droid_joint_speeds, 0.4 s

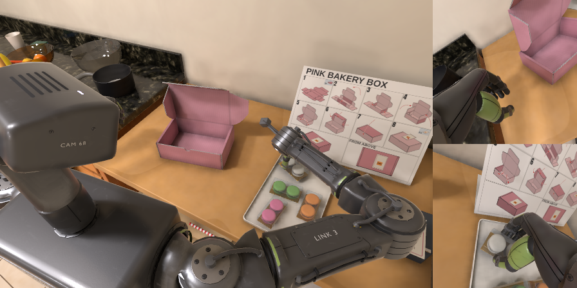R joints 88 55 -96 106 49 -73 94, 549 -269 43, 7 13 -99, 85 -52 -1, 45, tips 16 15 124, 21 75 125, 4 74 125, -12 73 121, -27 72 109. L joints 88 89 -79 117 90 -60 25, 428 344 144, -3 -19 -98, -99 16 -1, 23, tips 15 -27 124, 21 -66 125, 4 -66 125, -13 -67 121, -28 -69 109. Torso joints 388. Base. Camera -79 -308 714, 64 33 -69, 40 -92 -7

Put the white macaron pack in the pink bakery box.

[0.30, -0.17, 0.09, 0.30, 0.30, -0.22, -0.11, 0.69, 0.000, 0.000, 0.000, 0.000, 0.000, 0.000, 0.000, 0.000, 0.000, -0.001, 0.003, 0.001, 0.000, 0.000, 0.000, 0.02, -0.01, 0.01, -0.01, 0.01, -0.03, 0.00, 0.75, 0.000, 0.000, 0.000, 0.000, 0.000, 0.000, 0.000, 0.000, 0.000, 0.000, 0.000, 0.000, 0.000, 0.000, 0.000, -0.008, 0.000, 0.000, 0.000]
